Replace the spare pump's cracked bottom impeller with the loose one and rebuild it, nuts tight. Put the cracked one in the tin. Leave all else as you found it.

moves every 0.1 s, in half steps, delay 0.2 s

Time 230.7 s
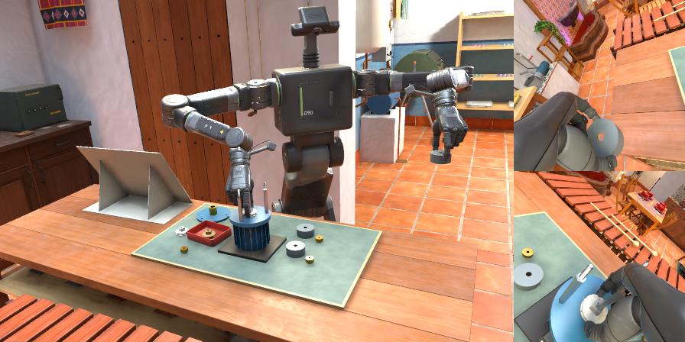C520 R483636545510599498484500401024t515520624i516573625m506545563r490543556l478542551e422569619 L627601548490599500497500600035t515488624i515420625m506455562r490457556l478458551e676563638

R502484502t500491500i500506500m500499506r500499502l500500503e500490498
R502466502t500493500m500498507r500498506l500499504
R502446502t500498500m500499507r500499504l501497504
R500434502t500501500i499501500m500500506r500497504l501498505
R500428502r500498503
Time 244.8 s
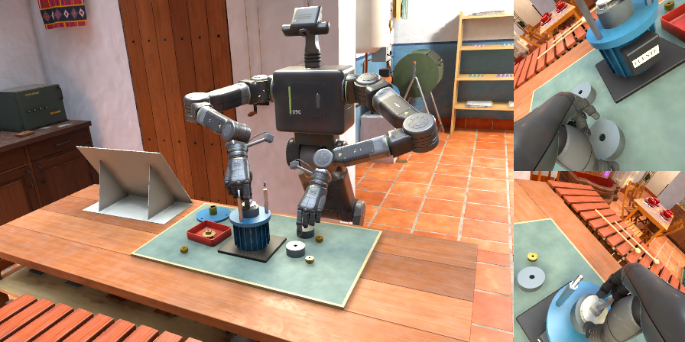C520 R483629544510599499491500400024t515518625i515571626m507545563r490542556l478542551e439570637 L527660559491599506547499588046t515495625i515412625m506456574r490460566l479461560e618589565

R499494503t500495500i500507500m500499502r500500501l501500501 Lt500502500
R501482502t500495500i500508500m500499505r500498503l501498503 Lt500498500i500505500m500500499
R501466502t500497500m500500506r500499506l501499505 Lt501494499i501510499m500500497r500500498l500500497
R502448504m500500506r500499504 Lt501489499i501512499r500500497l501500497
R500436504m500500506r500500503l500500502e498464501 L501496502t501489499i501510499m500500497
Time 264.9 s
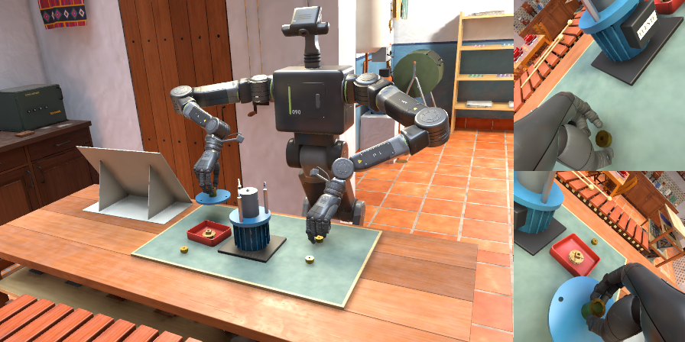C520 R448637604500600500456500410019t516529624i524562625m506563625r490542556l478542551e416570690 L536662545500600501574499567017t515475624i515430625m506457574r490460566l479461559e628586568

R526392463500494500500 Lt502479493i503520493l501500497
R528394462500494500500 Lt502479493m500500497r500500497l501500497
R532398453500492500500 Lt502481494i503519494m500500497r500500497l501499497
R539410443500492500500e520454437 L501496502m500500497r500500497l501500497
R549438427500488500500e528462421 L503484501m500500497l500500498
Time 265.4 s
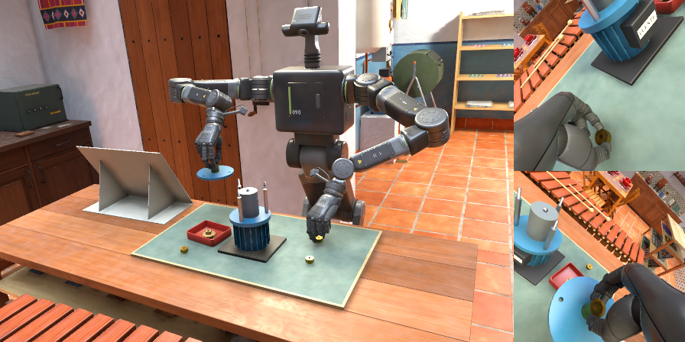C520 R455610593500600500461500408019t516529624i524562625m506563625r490542556l478542551e418559681 L536662545500600501574499567008t515469623i516437624m506457571r490460563l479461557e628586568

R556464414500484500500e534476412 L503470501t503480493m500500497r500499497l500500498
R560492410500482500500e540490409 L502448499
R561506407498482501500 L501428497m500500497r500499497l500499498
R562514409498484501500 L500414491500496500500
R560514410498484501500 L501408484500492500500
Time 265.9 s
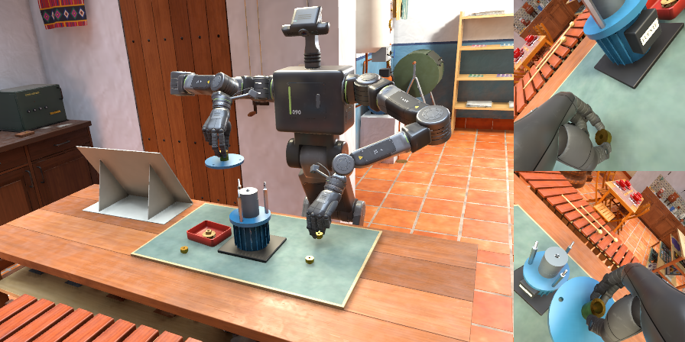C520 R466597574500600501473501404019t516529624i524562625m506563625r490542556l478542551e425551661 L536657545500600500574500567007t515469623i517437625m506457566r490459559l479461553e629584568

R559512415497484499500 L500404473500490500500t503481494m500499498r499499499l500499499
R550510424497486499500 L501402466500490500500e499454494
R537508444497490499500 L499400462500488500500
R523504464 L500400464499488498500m500499499r500498499l500499499
R510500484498498501500 L498400465499488498500
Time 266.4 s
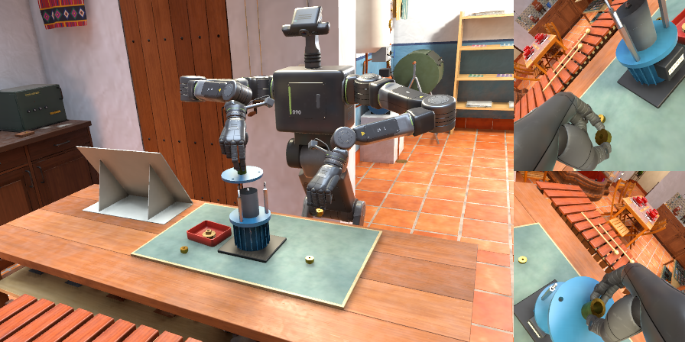C520 R481601550500600501487501401019t516529624i524562625m506563625r490542556l478542551e438554639 L536634539500600500570500571008t515469623i517437625m506456563r490458556l478459551e631574567

L498402465500490500500
L499408467500490500500
L499420471500490500500e485466496
Re500496500 L499442480e486472498
L500460487499496498500t504481493
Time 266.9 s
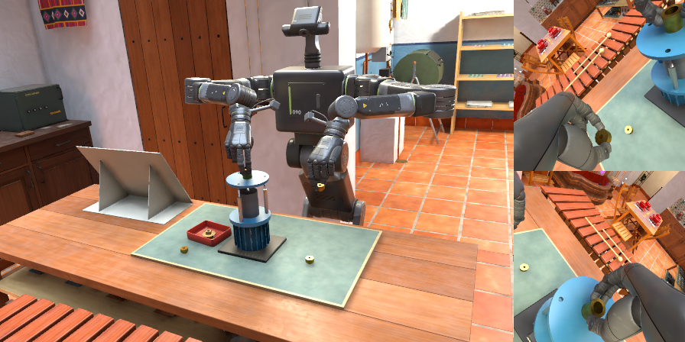C520 R484602545500600500489500401019t516529624i524562625m506563625r490542556l478542551e442555635 L536610529500600500563500578008t515469624i517437625m506455562r490457556l478458550e629565565

L500478496
hold
hold
hold
hold
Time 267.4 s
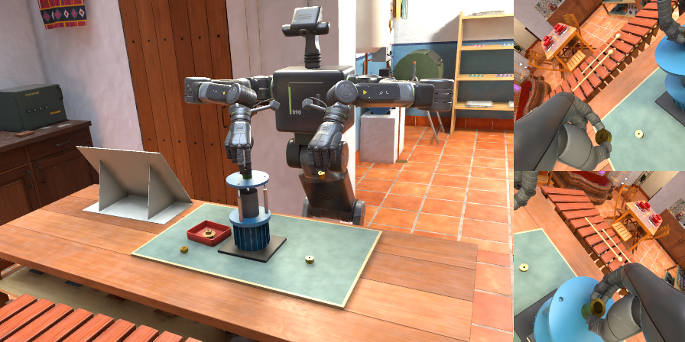C520 R484602545500600500489500401019t516529624i524562625m506563625r490542556l478542551e442554635 L536601525500600500560499580008t516469623i517436625m506455562r490457556l478458550e627560565

hold
R496496506 L497498504
hold
L498498505
hold
hold
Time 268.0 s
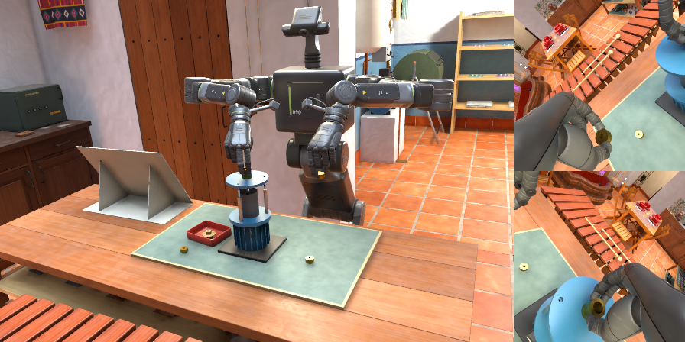C520 R484602545500600500489500401019t516529624i524562625m506563625r490542556l478542551e441555636 L535602526500600500560500580008t516469623i517436625m506455562r490457556l478458550e627560565

hold
R499498503 L499496503
R498502501
R498506501
R498506501
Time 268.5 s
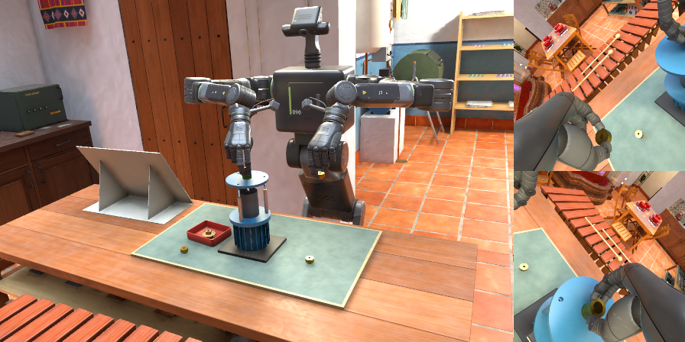C520 R484603545500600500489500401019t516529624i524562625m506563625r490542556l478542551e441555636 L536602526500600500560500580008t516469623i517436625m506455562r490457556l478458550e627560565

R499506503
R499506503
R500508504
R497508504
R497508504
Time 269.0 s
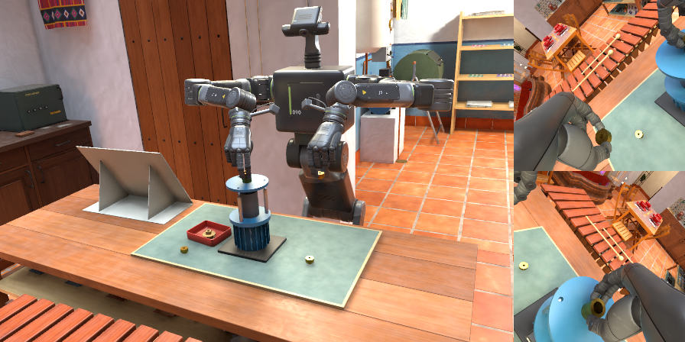C520 R483605545500600500489500401019t516529624i524562625m506563625r490542556l478542551e441556635 L535601526500600500560500580008t516469623i517436625m506455562r490457556l478458550e627560565

R499506503
R500506504
R500506504
R499508503
R499508503
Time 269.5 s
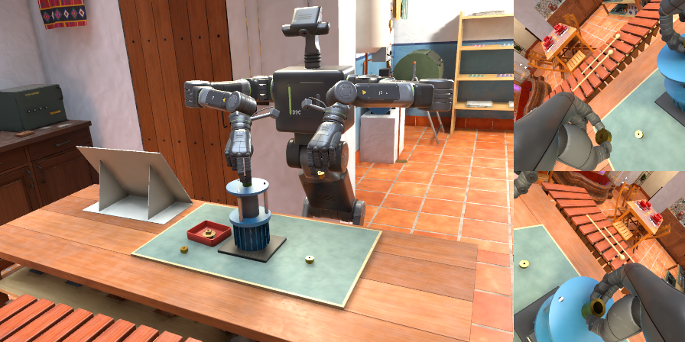C520 R483609545500600500489500401019t516529624i524562625m506563625r490542556l478542551e441558635 L535601526500600500560500580008t516469623i517436625m506455562r490457556l478458550e627560565

R499506503 Lt504482494i502519493
hold
hold
Rt502516495i499492497m499491496
R499498503t501506499i499497499m500496499
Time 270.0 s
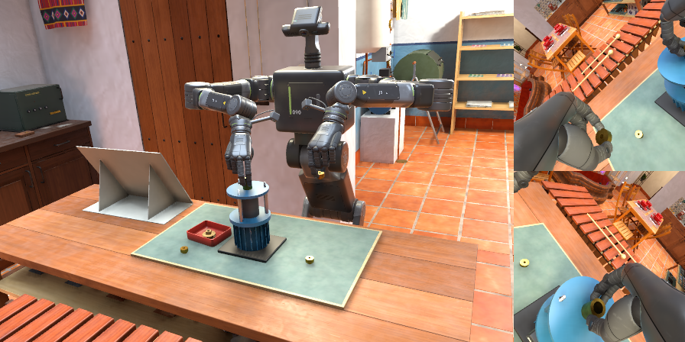C520 R483611545500600500489500401019t516529624i524562625m506563625r490542556l478542551e441559635 L535601526500600500560500580008t517469624i516437625m506455562r490457556l478458550e627560565

Rt500499500i500501500m500501500
Rt500499500
Rt500499500i500502500m500502500 Lt501481494
R500496504t500498500i500502500m500502500
R500486504t500495500i500506500m500506500r500500501l500500501e501486502
R498470505t499503500i500497500m500497500r500498510l501497508
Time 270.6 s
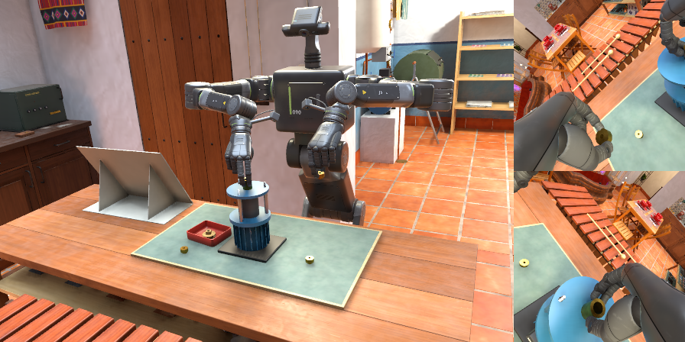C520 R483611545500600500489500401023t516526624i524565625m506565626r490542556l478542551e441559635 L535601526500600500560500580008t518469624i516437625m506455562r490457556l478458550e627560565

R491454509t500505500i500495500m500494500
R480448514m500494500 L497496504498498501500
R456460528499504498500t500505500i499496500m500496499l500500502 L485496505500494500500t501481494
R431480545500508500500t500504500 L468494507500486500500
R414494556500508500500e448496561 L444492510500478500500
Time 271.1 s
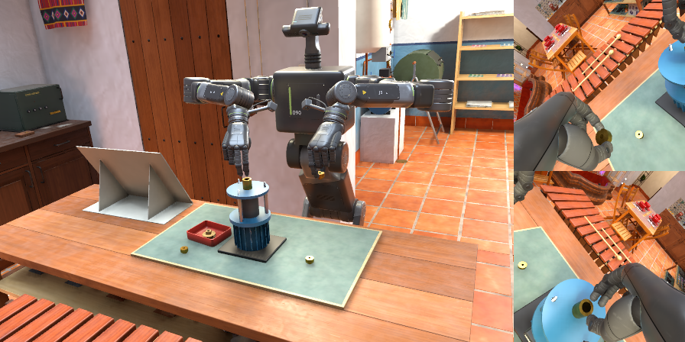C520 R481602546500600500489500401017t515529624i524562625m506562626r490540566l479539559e440555637 L535601526500600500559500581008t517469624i516437625m506455562r490457556l478458550e626561565

R410498558500508500500t500502499i500497499m500498499 L427492511500470500500
R408498559500510500500t501511497i499494498m500494498r500500498l500501498 L417494512500466500500
R410502558502510499500t500501500i500499500m500499500r500499500l501500500 L417498512500464500500
R412498557500508500500t500508498i500497499m500498499r500500499l500500499 L417502512497462499500e390486490
R412498557500508500500t499496502i501504501m500503502r500500501l500500501 L419504511497462499500
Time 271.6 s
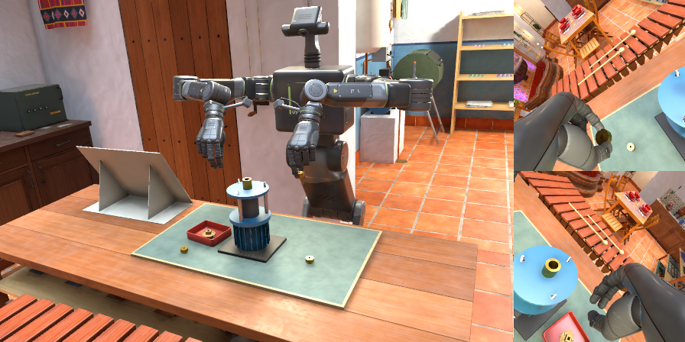C520 R462601559500600500482500402008t516535623i523558625m506558624r490540566l479539559e428554653 L521601528500600501542499591008t516469624i516437625m506455562r490457556l478458550e610559560

R411498559500510500500l500500501e470502575 L417506512498464501500
R411498559502510499500 L418510509500464500500
R412498557500508500500m500501500 L418514509500464500500t501481494
R414500556500508500500t500499500 L418514509500464500500
R421500552501508502500 L419512511498464501500
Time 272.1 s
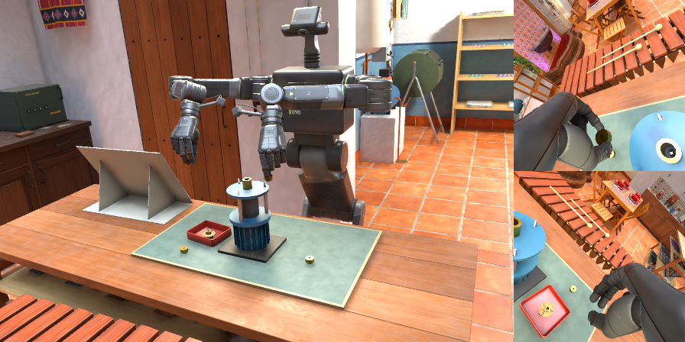C520 R437601576500600500473500404010t515535624i524560625m506559626r490540566l479539560e420556673 L497603531500600501507499600008t516469624i516437625m506455562r490457556l478458550e582557561

R433496544501508502500 L427510509498466501500
R452496533 L444508508498474501500
R470498521500504500500 L463504507498482501500
R489498510 L484502503498490501500
hold
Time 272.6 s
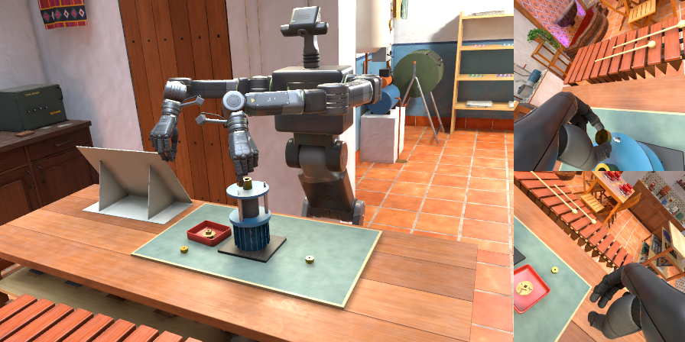C520 R419601587500600500467500405011t515534624i524560625m506560625r490540566l479539560e417559688 L478606534500600500479500598008t515469624i516437625m506455562r490457556l478458550e554560572

R503496501
L503496501
hold
hold
hold
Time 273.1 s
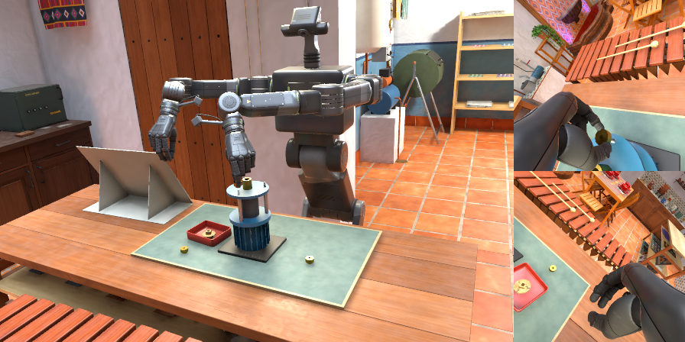C520 R418601588500600500467500406011t515534624i524560625m506560625r490540566l479539560e417559689 L477607534500600500476500597008t515469624i516437625m506455562r490457556l478458550e550560574

R504498500 L504498500
R508498498 L508498498
L508498498
R507496501
hold
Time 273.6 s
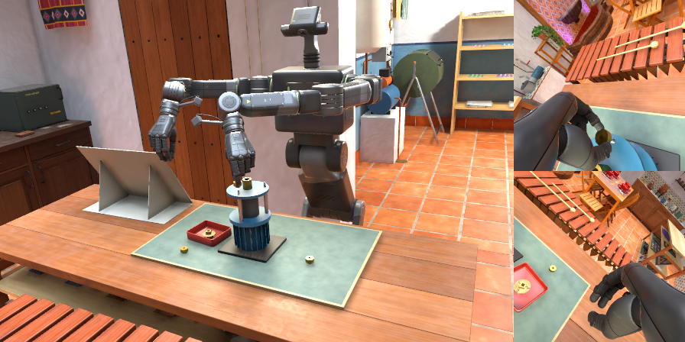C520 R418601588500600500467500406011t515534624i524560625m506560625r490540566l479539560e417559689 L477607533500600500476500597008t515469624i516437625m506455562r490457556l478458550e550560574

hold
hold
hold
L503502501
L503506501
L503508501
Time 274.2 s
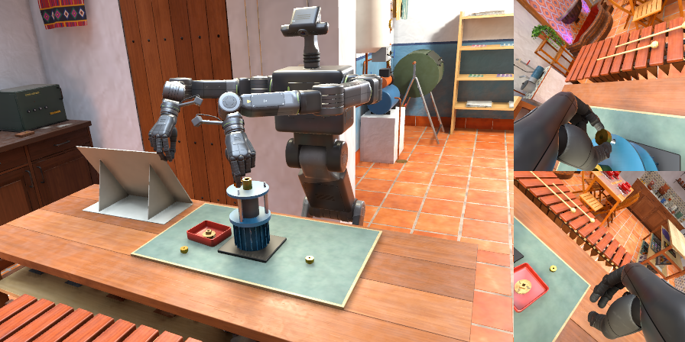C520 R418601588500600500467500406011t515534624i524560625m506560625r490540566l479539560e417559689 L477607533500600500476500597008t515469624i516437625m506455562r490457556l478458550e550560574

R503498501 L504508503e495498503
Re501494497 L504508503
L505506502
L504506500
L504508500
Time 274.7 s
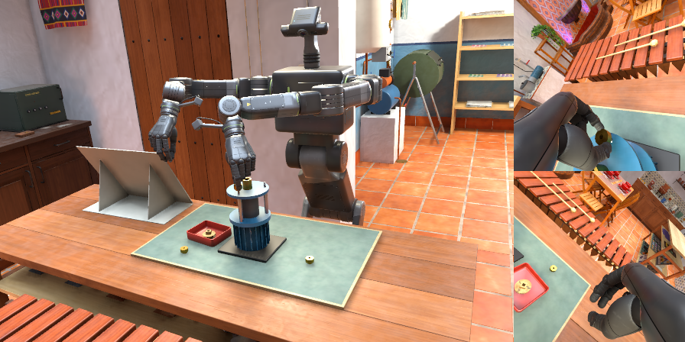C520 R418601588500600500467500406011t515534624i524560625m506560625r490540566l479539560e417559689 L477609534500600500476500597008t515469624i516437625m506455562r490457556l478458550e550561574

L503510501
L503508501
hold
hold
L503498501500546500500t502483494i503517494
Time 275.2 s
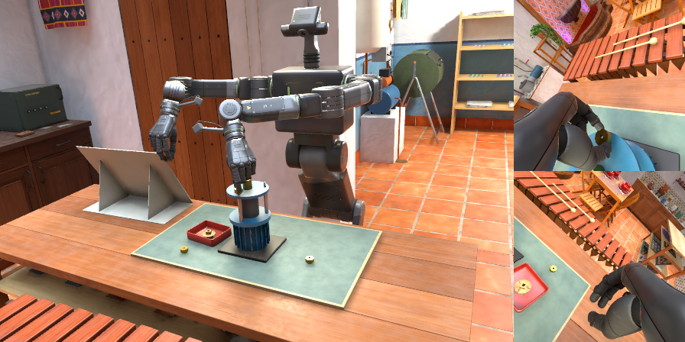C520 R418601588500600500467500406011t515534624i524560625m506560625r490540566l479539560e417559689 L477612533500600500476500597008t515469624i516437625m506455562r490457556l478458550e550562574

L503498501500592500500t502485495i502515495
Re500500500 L505498502501616502500t503487496i502513496e606502448
L504498500501616502500t502488497i501512496
L503498501500612500500t501489497i501511497
L501498502500602500500t499490497i501510497e550512484
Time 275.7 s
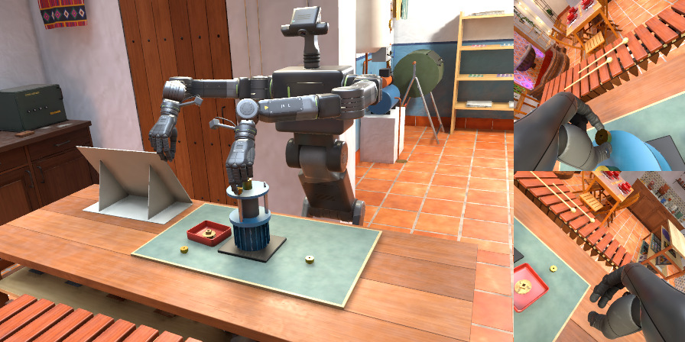C520 R419601588500600500467500406011t515534624i524560625m506560625r490540566l479539560e417559689 L477612533500600500536500593009t516470624i516437625m506455562r490457556l478458550e564562566

R501498502 L503498501501598502500
L503498501501592502500t500491497i502509497
L504498500501588502500
L503498501501586502500
L502498499501588502500t500491498
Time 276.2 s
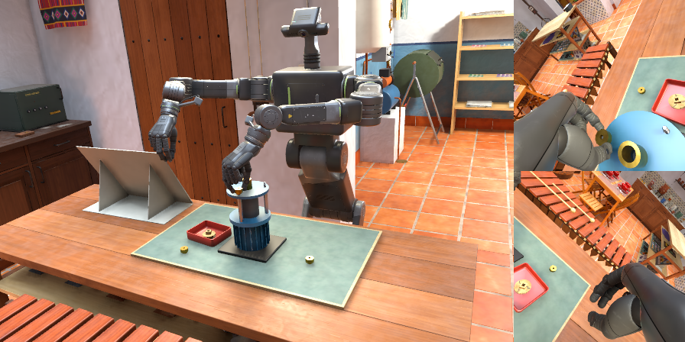C520 R418601588500600500467500406011t515534624i524560625m506560625r490540566l479539560e417559689 L477612534501600500595499532010t516470624i516437625m506455562r490457556l478458550e576567562

L503496501501578502500t499494499i500506499
L504498503501548502500t499498500i500501500
L503498501498508501500t499500500i500499500e493492504
L504496500497462499500t499501500i500498500
L504494500500428500500t499501499i500498500
